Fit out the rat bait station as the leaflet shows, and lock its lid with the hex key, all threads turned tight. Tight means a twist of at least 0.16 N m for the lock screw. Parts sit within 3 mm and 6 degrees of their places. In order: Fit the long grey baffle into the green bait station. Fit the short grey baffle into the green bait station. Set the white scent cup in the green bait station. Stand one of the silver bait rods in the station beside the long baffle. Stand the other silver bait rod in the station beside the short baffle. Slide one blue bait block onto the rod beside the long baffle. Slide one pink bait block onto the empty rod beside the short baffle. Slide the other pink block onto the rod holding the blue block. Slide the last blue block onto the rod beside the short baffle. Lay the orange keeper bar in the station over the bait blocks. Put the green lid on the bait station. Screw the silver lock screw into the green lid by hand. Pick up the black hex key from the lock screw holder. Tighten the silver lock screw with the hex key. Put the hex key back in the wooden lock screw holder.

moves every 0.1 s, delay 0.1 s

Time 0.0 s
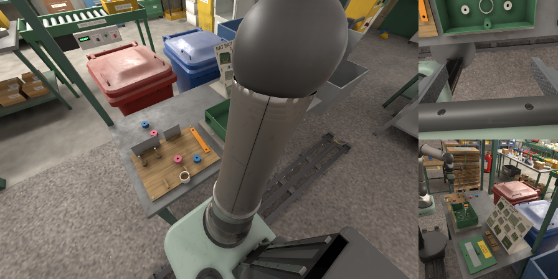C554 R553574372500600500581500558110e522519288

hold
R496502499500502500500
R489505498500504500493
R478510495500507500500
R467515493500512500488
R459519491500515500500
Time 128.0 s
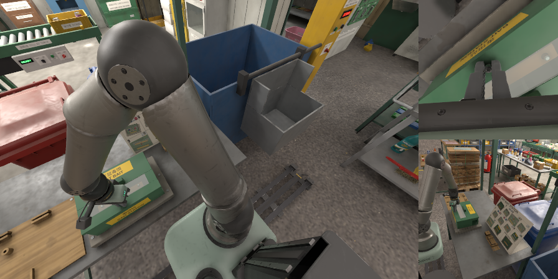C554 R423652284500600500400500506008e484526292

R500500500500553500500
R500500500500553500500
R500500500500553500500
R500500500500554500500
R500500500500554500500
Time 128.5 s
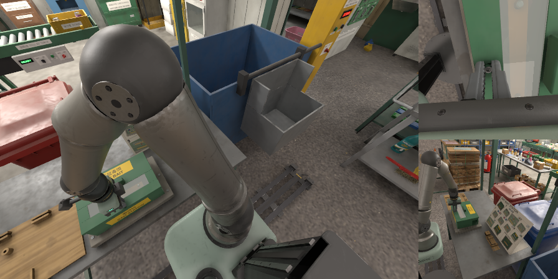C554 R423652285500600500453500588008e483525285

R500500500500553500500
R500500500500553500500
R500500500500554500500
R500500500500554500500
R500500500500553500500
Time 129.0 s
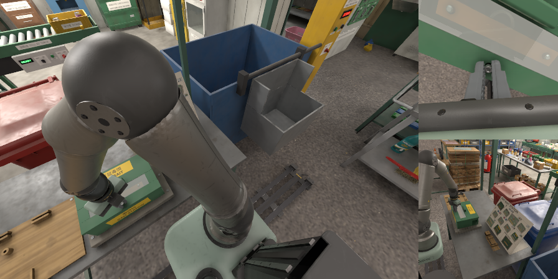C554 R423652285500600500551500586008e483525280

R500500500500553500500
R500500500500553500500
R500500500500554500500
R500500500500554500500
R500500500500553500500
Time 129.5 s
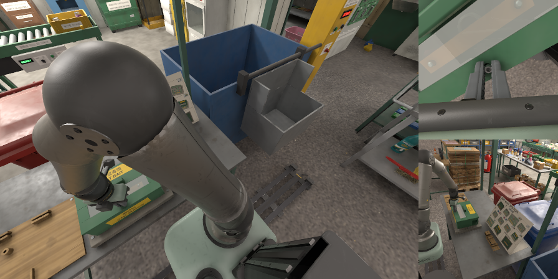C554 R423652285500600500600500502008e482525275

R500500500500553500500
R500500500500553500500
R500500500500553500500
R500500500500554500500
R500500500500552500500
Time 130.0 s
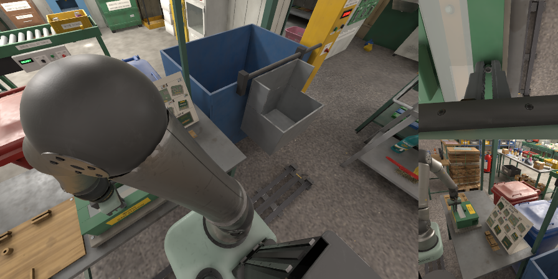C554 R424652285500600500555500416008e481525270

R500500500500544500500
R500500500500534500515e499501488
R500500500500519500500
R500500500500506500500
hold
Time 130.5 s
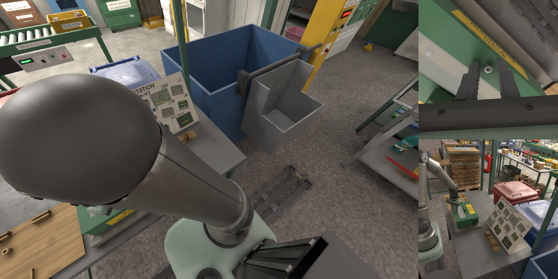C554 R424652285500600500486500401023e480525265

R500500500
hold
hold
R500496501500499500500
R502492503500496500500
R505490510500488500500
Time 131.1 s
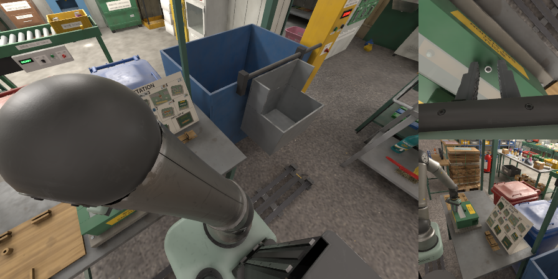C554 R424651285500600500486500401023e481525265

R509491518500479500500
R513495526500469500500
R516498532500461500500
R517501535500457500500
R518502535500456500500
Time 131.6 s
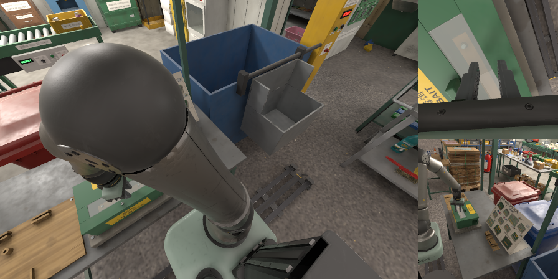C554 R429648296500600500532500405023e486523272

R518502535500457500500
R517502535500457500500
R517502535500457500500
R517502535500457500500
R517502535501456500500
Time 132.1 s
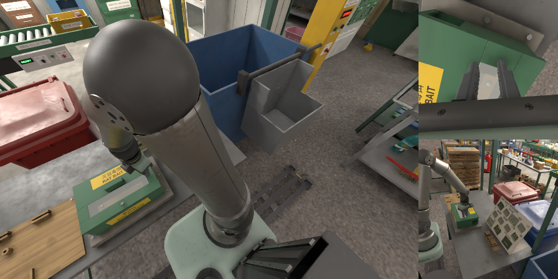C554 R439649315500600499591500459023e489523281

R517503535501456500500
R518506536500457500500
R518510536500457500500
R517513535500457500500
R517514535500456500500
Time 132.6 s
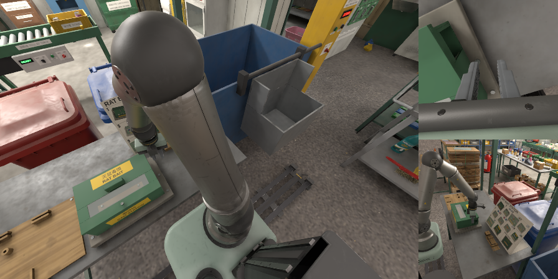C554 R448652335500600500592500539023e489524292

R517515535501457500500
R518515535501457500503
R517514535500457500500
R517515535500456500500
R518515535501456500500
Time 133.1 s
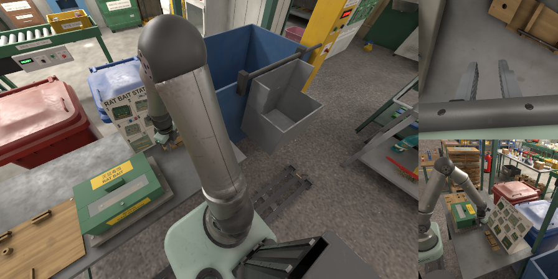C554 R458660355500600500534500594026e490530309

R518514534501457500503
R516514533500459500500
R515513531500463500500
R512510524501472500500
R508506515501481500500
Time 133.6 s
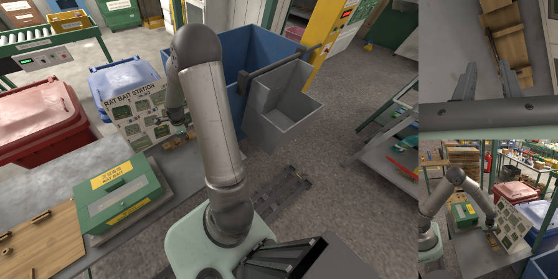C554 R467668373500600500457500590029e498537327

R503503507500490500500
hold
hold
hold
R501504500500500500496
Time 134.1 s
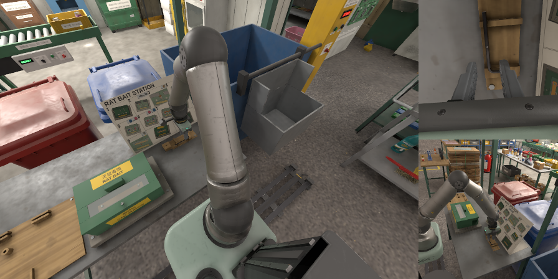C554 R469669377500600500441500581029e500540331

R501510500500500500491
R501515501e493507507
R501517501
R501517501
R501515501
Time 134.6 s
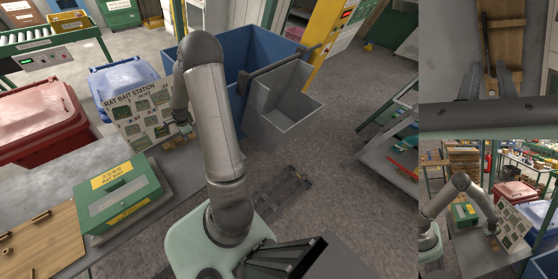C554 R470675378500600500442500581020e498543334

R500510501
R500507500
hold
R500501500
R500500499500500500479
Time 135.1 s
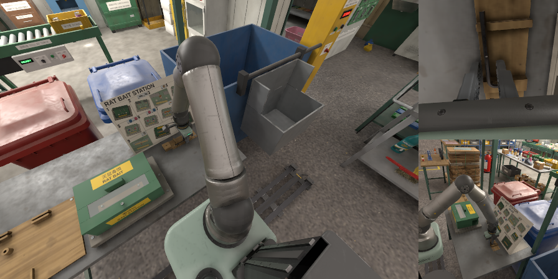C554 R470680378500600500442500581020e497546336

hold
R500500500
hold
hold
hold
R499493499
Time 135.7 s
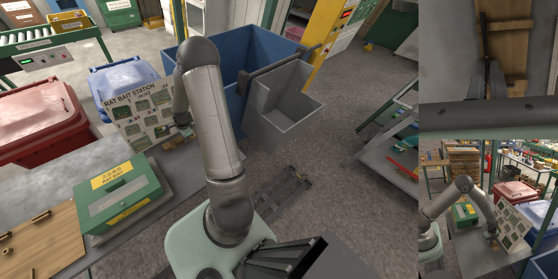C554 R470681378500600500441500581004e497546337

R497486496
R491478485498500498500
R484473474495500497500
R479471466494500496500
R477471461493500495500
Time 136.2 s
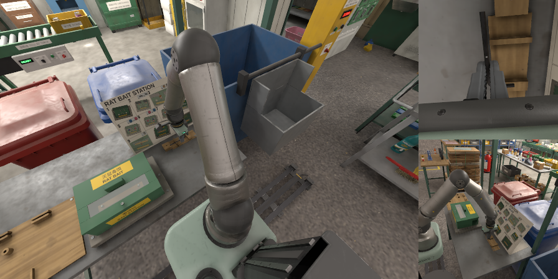C554 R465670370503600496442505581004e496540330

R475472459493500495500
R475472460493500495500
R476472459493500495500
R475474459493500495500
R474479457493500495500
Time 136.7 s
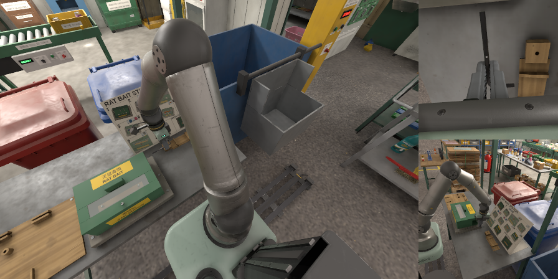C554 R451654347513598483443521579004e492533316

R472483456492500495500
R472486454492501495500
R472487455492501495500
R472488454492500495500
R472489454492500495500
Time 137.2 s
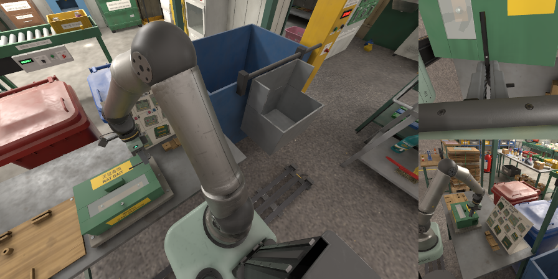C554 R436645322522593470446537576004e486531310

R472489454492500494500
R472490454492500495500
R472494455492500495500
R474498459492501495500
R481508471494501497500
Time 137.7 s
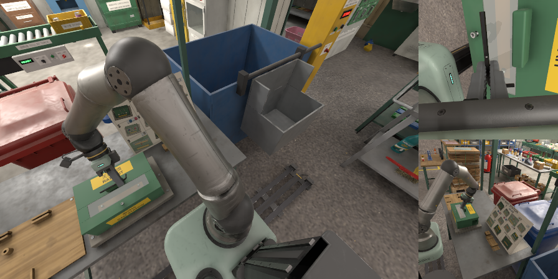C554 R421641297531585457451553569004e475536308

R489515485497500499500
R493511498
R494503506
R494496510502500501500
R493493512504500503500
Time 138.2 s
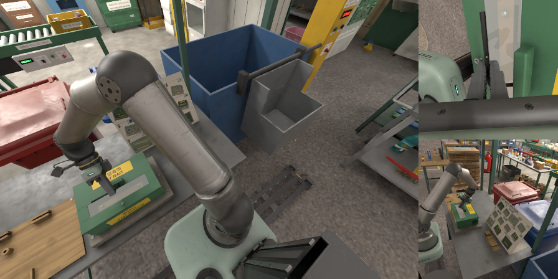C554 R415644292533582453453557567005e467542310

R494494510508500506500
R495497507512500508500
R496499506515500510500
R496500506516500511500
R497499505516500512500
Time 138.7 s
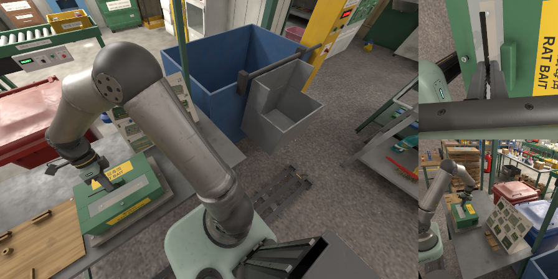C554 R413643296521593470447537576004e472536304

R497499503516500511500
R498500503515500511500
R499500502514499510500
R502499499510499506500
R504499494505496503500
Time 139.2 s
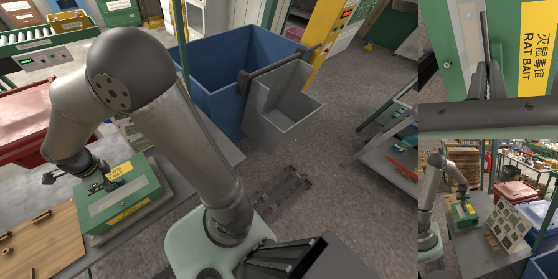C554 R412643298502600497442503581004e480528292

R509500490502483502500
R513499486501468501500
R515499484501457501500
R515499484501450501500
R515498483501447501500
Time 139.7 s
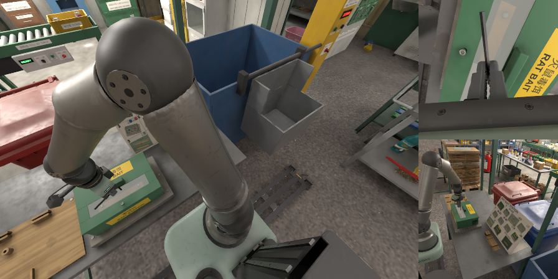C554 R418642291498600501408498540004e486524289

R515498483501446501500
R516499484501446501500
R515499485500448501500
R512499487500458500500
R508499491501469500500
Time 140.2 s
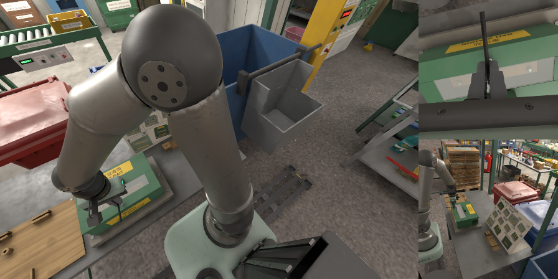C554 R426641282496600500416496445004e494522287

R504499495500483500500
hold
R500500500
hold
R500501500
R500505500501500502500
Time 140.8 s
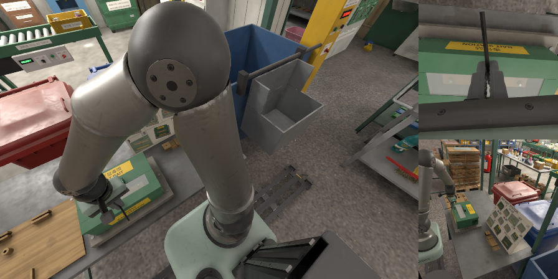C554 R427641280496600499430496429004e496521286

R501509500501500503500
R501508500500500502500
R499505500
R499503500
R500501501
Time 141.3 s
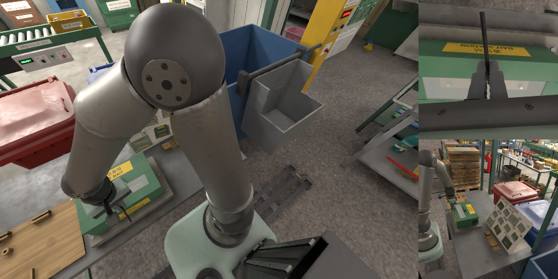C554 R428645280493600499430495429004e495521287

R501500500
R501500499500502500500
R499501499500504500500
R498501499500506500500
R497501498500516500500
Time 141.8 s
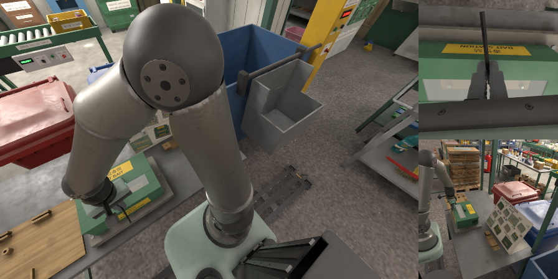C554 R427645280493600500427495432004e495522287

R495500497500528500500
R493500497500540500500
R491500497500549501500
R489500499500554501500
R489500501499554501500
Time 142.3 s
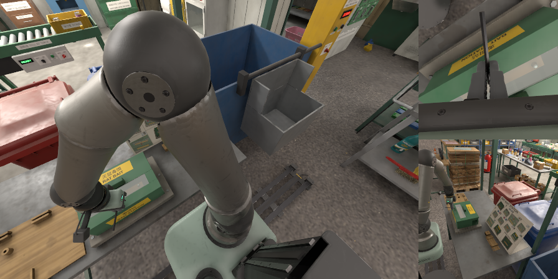C554 R424645279495600505400495494004e491522284

R490500504500554501500
R491500506500554500500
R492500508500554500500
R494500509500554500500
R496500510501554500500
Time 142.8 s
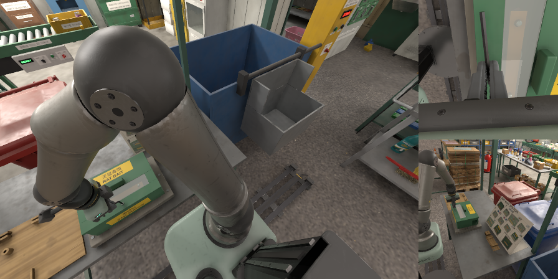C554 R419645281501600506444496583004e484524282

R498500511501554500500
R501500511501554500500
R503500511501554500500
R505500510500554500500
R507501509500554499500
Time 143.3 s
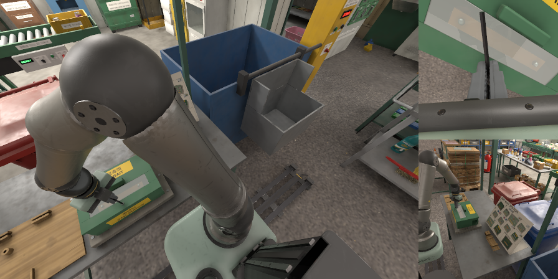C554 R418645287506600502542495591004e481525281

R509501507500554499500
R510500505501554499500
R511500503501553499500
R511500501500553499500
R512500498500554499500
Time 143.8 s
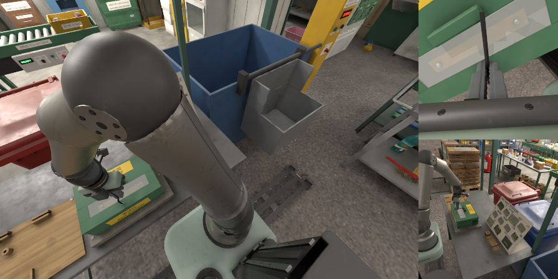C554 R423645290505600496599495510004e483524279

R511500496500554500500
R510500494499554500500
R509500493499553499500
R507500491499553499500
R505500490499552499500
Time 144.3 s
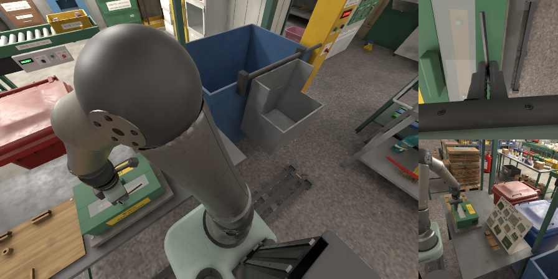C554 R428645288499600493560495420004e489522276

R503500491499545500500
R501500492500534500500
R501500495500519500500
R500500498
hold
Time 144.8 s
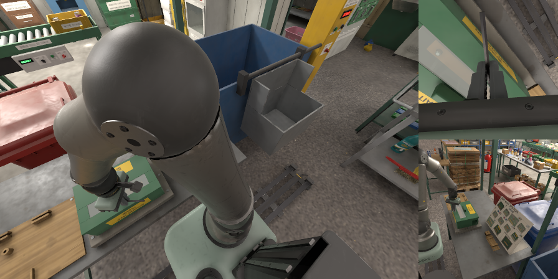C554 R429645285494600495501495400004e493521273

hold
R500497500499496499500
R500494501499491500500
R500491503500482500500
R499491506500472500500
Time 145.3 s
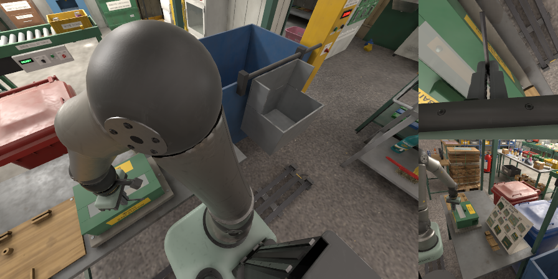C554 R429644285495600494511494401004e493521274

R497494508500461500500
R495498508500453500500
R494500507500449500500
R493501506500448500500e487504501
R492500505500449500500
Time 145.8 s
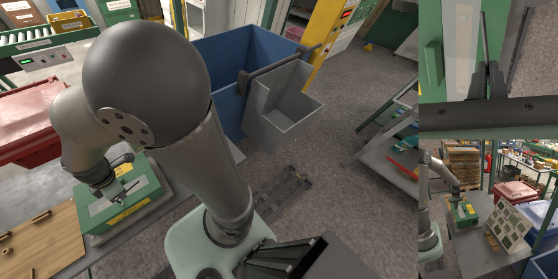C554 R427641289501600492581494441004e491521276

R490500503500448500500
R490500502500448500500
R491500499500448500500
R491500497500448500500
R491500496500448501500
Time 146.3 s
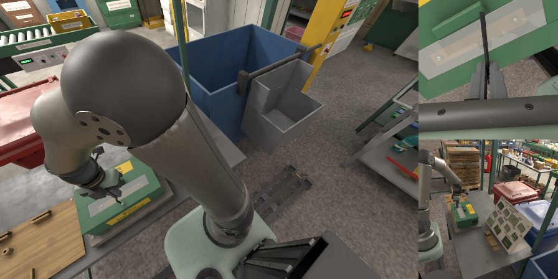C554 R422641290507600497593494535004e485523277

R492500494500449501500
R494500493500449500500
R495500492500448500500
R497500490500448500500
R499500490500449500500
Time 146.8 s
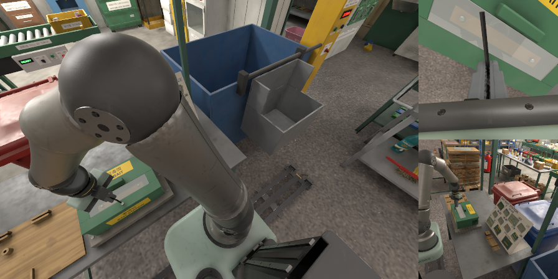C554 R418642286506600504522495597004e483524279

R501500490500448500500
R503500491500448500500
R504499491500448500500
R506500493500448500500
R508500494500449500500
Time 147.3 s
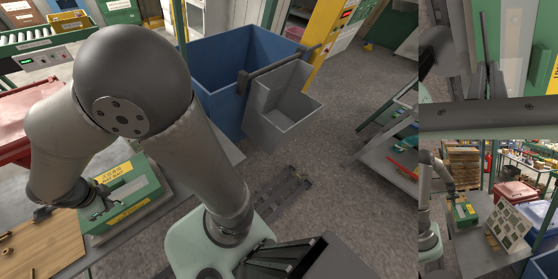C554 R419641281500600507430495571004e487523279

R509500495500449500500
R509500497500448500500
R509500500500448500500
R510500501500450500500
R508500502500457500500
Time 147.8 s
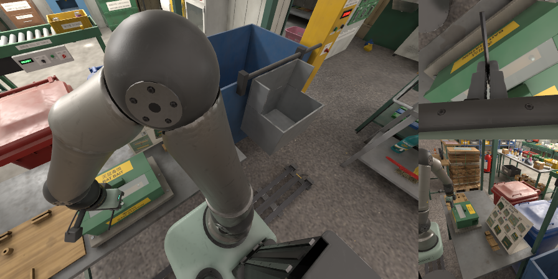C554 R424642279494600504402494482004e493521281

R506500502500466500500
R503500501500481500500
hold
hold
hold
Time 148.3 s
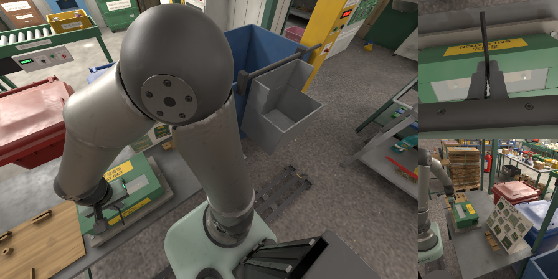C554 R427641280492600501417494444004e496520281

R500505500501499499500
R500509500
R500508500501499499500
R501505500
R500503500
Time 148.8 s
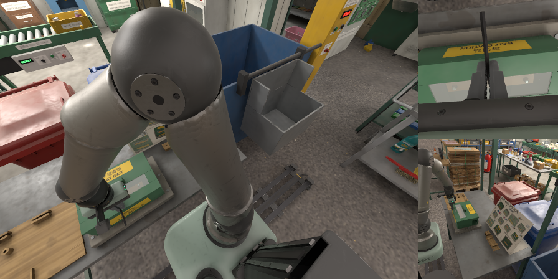C554 R427644280494600503418496443004e494521283

hold
R500500500500501500500
R500500499500502500500
R499501499500503500500
R498501499500506500500
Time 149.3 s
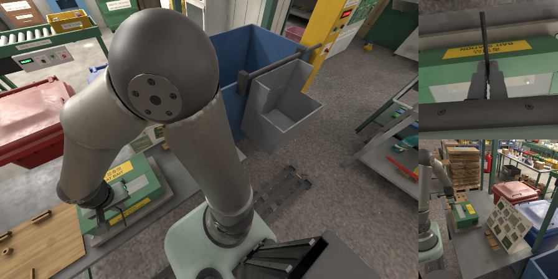C554 R427645280494600503417496444004e493521283

R497501499499516500500
R495501498499527500500
R493501499500539500500
R491501499500548500500
R490501501500552501500
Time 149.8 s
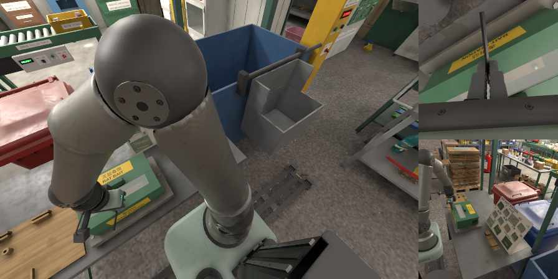C554 R424645279496600506400497491004e490522282

R490501503500552501500
R491501505500552500500
R492501507500553500500
R494501508501552501500
R495501509501552501500e492503494
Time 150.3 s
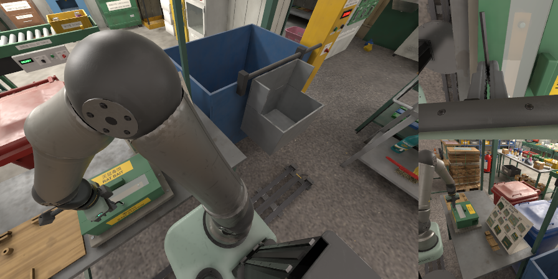C554 R419645281503600506438497579004e484524280

R497501510500552500500e493503495
R499501511500552500500
R502501511501552500500
R504501510501552500500
R506501509500552500500
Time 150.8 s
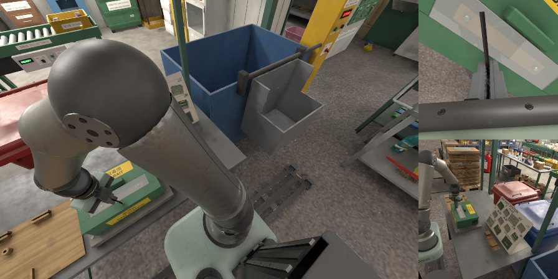C554 R418645286507600502532496595004e481525278

R507501508500552500500
R509501506500552499500
R510501505500552499500
R511500503500552499500
R511500501500552499500
